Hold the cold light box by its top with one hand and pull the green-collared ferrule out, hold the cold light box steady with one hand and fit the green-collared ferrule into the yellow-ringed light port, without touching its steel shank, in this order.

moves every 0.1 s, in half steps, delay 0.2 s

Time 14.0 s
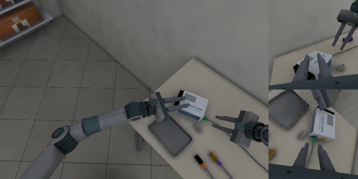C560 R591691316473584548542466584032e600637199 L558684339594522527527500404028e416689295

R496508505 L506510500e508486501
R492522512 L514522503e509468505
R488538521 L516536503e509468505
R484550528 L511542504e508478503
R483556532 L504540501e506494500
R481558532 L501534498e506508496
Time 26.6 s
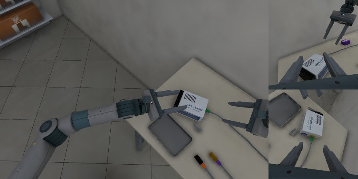C560 R600678322470582548541466584070e602644209 L550673336594523527527500404070e407679301

done
